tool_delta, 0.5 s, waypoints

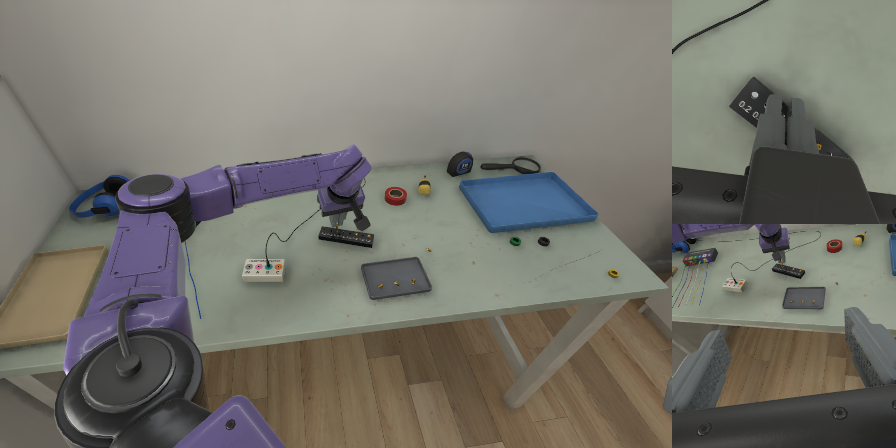R 287 250 109, -41 43 80, 90 5 44, 94. L 0 571 623, -10 94 32, 95 0 30, 6. Camera 621, 0 69 73, 100 0 0

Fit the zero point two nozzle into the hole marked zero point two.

R500500500 L511473515500500500498
